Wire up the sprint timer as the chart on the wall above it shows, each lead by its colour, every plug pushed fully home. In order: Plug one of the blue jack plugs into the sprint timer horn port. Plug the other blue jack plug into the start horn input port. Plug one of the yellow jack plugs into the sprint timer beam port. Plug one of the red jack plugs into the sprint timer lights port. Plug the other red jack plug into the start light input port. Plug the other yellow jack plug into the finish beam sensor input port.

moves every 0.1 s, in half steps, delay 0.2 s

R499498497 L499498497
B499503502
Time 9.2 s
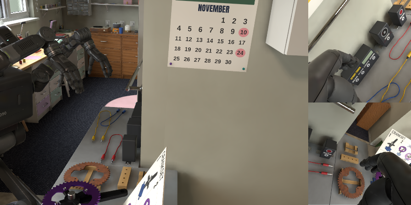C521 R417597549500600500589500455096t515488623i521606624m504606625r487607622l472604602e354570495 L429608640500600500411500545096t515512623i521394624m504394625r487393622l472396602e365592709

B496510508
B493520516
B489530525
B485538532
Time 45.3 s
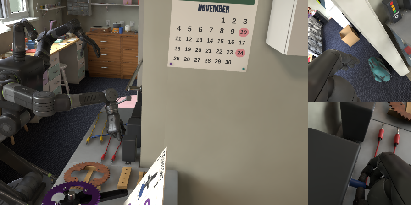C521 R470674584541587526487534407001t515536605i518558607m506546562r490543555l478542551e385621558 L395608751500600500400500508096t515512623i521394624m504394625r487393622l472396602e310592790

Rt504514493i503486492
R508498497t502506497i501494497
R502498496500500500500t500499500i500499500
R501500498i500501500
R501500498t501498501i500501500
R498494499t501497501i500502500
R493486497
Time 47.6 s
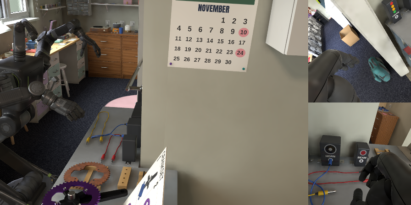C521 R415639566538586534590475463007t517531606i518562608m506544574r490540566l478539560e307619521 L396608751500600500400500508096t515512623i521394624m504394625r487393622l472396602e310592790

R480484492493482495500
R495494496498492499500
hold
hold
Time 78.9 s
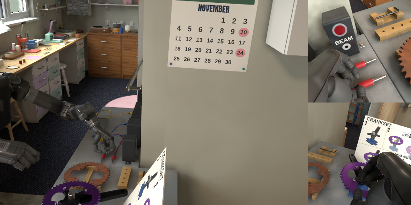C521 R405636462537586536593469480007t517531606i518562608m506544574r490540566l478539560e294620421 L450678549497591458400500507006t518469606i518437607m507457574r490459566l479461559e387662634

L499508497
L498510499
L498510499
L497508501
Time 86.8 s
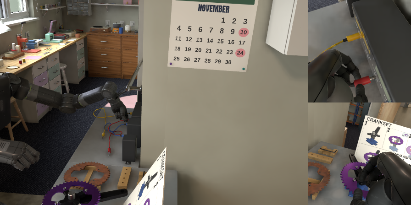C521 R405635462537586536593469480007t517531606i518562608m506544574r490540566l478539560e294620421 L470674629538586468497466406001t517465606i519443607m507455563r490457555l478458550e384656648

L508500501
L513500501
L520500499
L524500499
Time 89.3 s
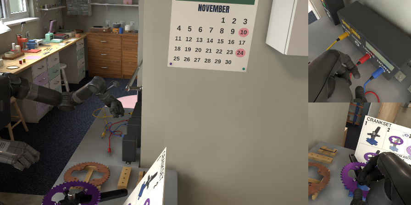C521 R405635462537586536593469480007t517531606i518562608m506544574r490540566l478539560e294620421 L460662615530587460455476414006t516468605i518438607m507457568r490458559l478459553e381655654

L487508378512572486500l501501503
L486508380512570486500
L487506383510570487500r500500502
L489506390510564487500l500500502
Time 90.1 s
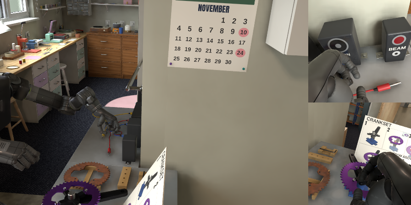C521 R405636462537586536593469480007t517531606i518562608m506544574r490540566l478539560e294620421 L453665570506591459401499483007t517469606i518438608m507457574r490460566l478461559e385658644

hold
hold
L500506500
L502514496
L502528490498502499500
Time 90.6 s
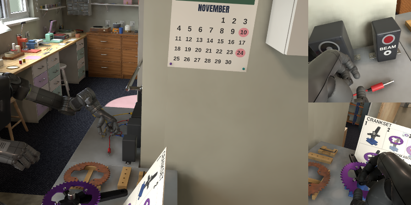C521 R405636462537586536593469480007t517531606i518562608m506544574r490540566l478539560e294620421 L453665569506591458401500486007t517469606i518438608m507457574r490460566l478461560e385658644

L503534488
L501538492e492512499
L502534494
L501526498
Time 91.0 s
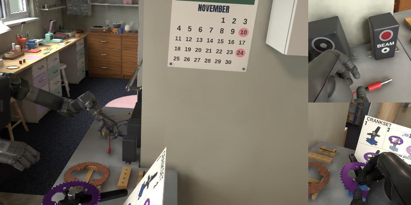C521 R405636462537586536593469480007t517531606i518562608m506544574r490540566l478539560e294620421 L454671567505590458401500487007t517469606i518438608m507457574r490460566l478461560e384661643

L498518499
hold
L499500502
hold
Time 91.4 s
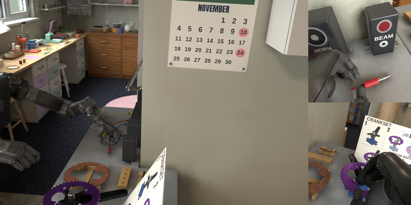C521 R405636462537586536593469480007t517531606i518562608m506544574r490540566l478539560e294620421 L454676566505590458401500487007t517469606i518438608m507457574r490460566l478461560e383663643

hold
L500498500
L501500498
L500502496
L500502496500502500500
L500504494
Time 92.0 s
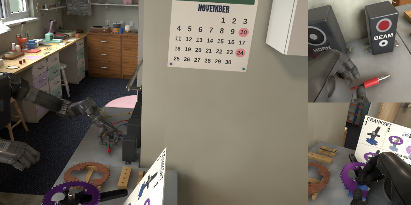C521 R405636462537586536593469480007t517531606i518562608m506544574r490540566l478539560e294620421 L454677566505590458401500487007t517469606i518438608m507457574r490460566l478461560e383663643

L501504492
L501504492
L500506494
L500506496
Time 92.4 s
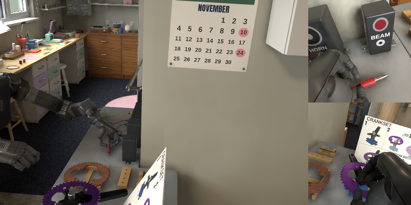C521 R405636462537586536593469480007t517531606i518562608m506544574r490540566l478539560e294620421 L454678564505591458401500488007t517469606i518438608m507457574r490460566l478461560e383663642

L499508497
L499508497
L499508497
L499508497
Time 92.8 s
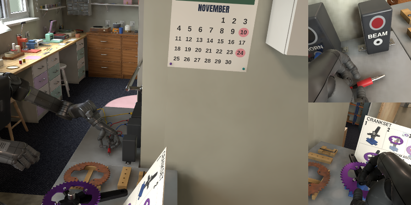C521 R405636462537586536593469480007t517531606i518562608m506544574r490540566l478539560e294620421 L454679563505591458401500488007t517469606i518438608m507457574r490460566l478461560e383664640

L500510500
L499510502
L499506502
L499504502
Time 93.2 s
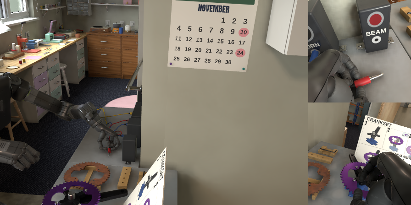C521 R405636462537586536593469480007t517531606i518562608m506544574r490540566l478539560e294620421 L454681562505590458401500488007t517469606i518438608m507457574r490460566l478461560e383665640

hold
L499498502i500499500
Lt500500501
hold
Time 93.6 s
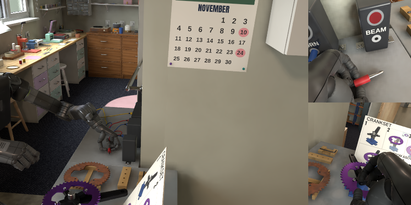C521 R405636462537586536593469480007t517531606i518562608m506544574r490540566l478539560e294620421 L454682562505590458401500488006t517469606i518438608m507457574r490460566l478461560e383665640

hold
hold
hold
Lt500498500i500502500
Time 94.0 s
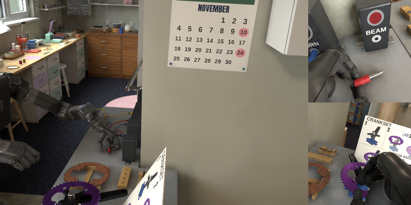C521 R405636462537586536593469480007t517531606i518562608m506544574r490540566l478539560e294620421 L454682562505591458401500488007t517469607i518437608m507457574r490460566l478461560e383665640

Lt500495500i500505500
hold
Li501505500
Lt500499498i500503498
Lt501492495i502510495m500500498r500500498l500499498
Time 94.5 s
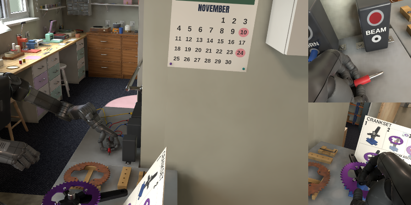C521 R405636462537586536593469480007t517531606i518562608m506544574r490540566l478539560e294620421 L454682562505591458401500488002t518466607i518440608m507457574r490460566l478461560e383665640

Lt502484490i503516490m500500497r500500497l501500497
Lt502486493i503513493m500500497l501499497
Lt501491496i501509496m500500497r500500497l501499497
L498492504t501493497i499507497m500500497r500500497
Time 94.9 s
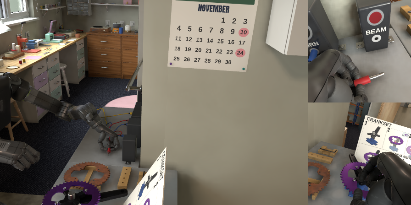C521 R405636462537586536593469480007t517531606i518562608m506544574r490540566l478539560e294620421 L455682562505591458401500488000t518465605i521442607m507457571r490460564l479461557e383665640

L498482504m500500497l500500498
L496464516500494500500m500500497r500500497l500500498
L491446529497486501500
L487436553496474505500t501492496m500500497r500499497l500499498
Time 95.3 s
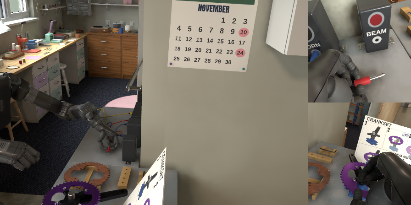C521 R405636462537586536593469480007t517531606i518562608m506544574r490540566l478539560e294620421 L454680562505591458401500487001t517465606i519442608m507457568r490460561l479460555e383664640

L486436572494466509500
L489450591494458510500t501490495i501509495m500499497r500499498l500499498
L492470598492456510500t502488494i502511494r500499498
L497488602491454511500t502486492i502513492l500499499e480492544
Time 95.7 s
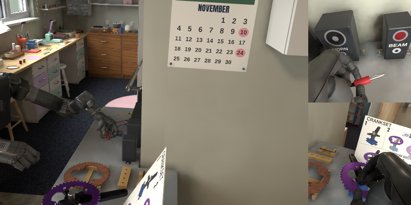C521 R405636462537586536593469480007t517531606i518562608m506544574r490540566l478539560e294620421 L452668573510590457405496469001t517465606i519442608m507457565r490459558l478459552e383661644

L502494607493454512500t502485491i502514491m500499499r500499499
L504496607494454510500t502485492i500513492r500499499
L502498607494454510500t502490495i497509495m500499499l500500499
L502498607492454510500t503492496i499507496r499499499
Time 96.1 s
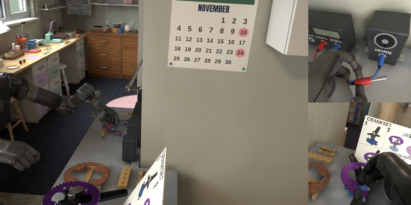C521 R405636462537586536593469480007t517531606i518562608m506544574r490540566l478539560e294620421 L452665594518588456420487441001t516465606i522443607m507455563r490458556l478458551e380660652

L503498605492454510500
L503498605494454510500
L503498605494454510500l501500501e487484527
L503496605494454510500
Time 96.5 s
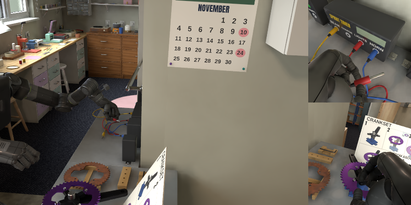C521 R405636462537586536593469480007t517531606i518562608m506544574r490540566l478539560e294620421 L453665615526587458444478420002t518465606i519442607m507455562r490457555l478458550e375659658

L503496605494452510500
L502496600492454510500
L503496594492458510500
L501498576495468507500
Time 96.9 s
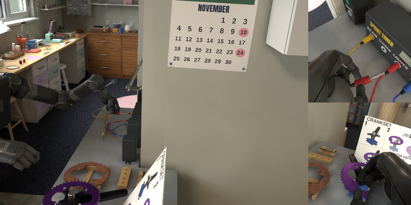C521 R405636462537586536593469480007t517531606i518562608m506544574r490540566l478539560e294620421 L454665638533587463478469407002t518465606i519442607m507455562r489457556l478458551e373656664

L500498552498478506500
L500500526499488502500
L501498509
hold
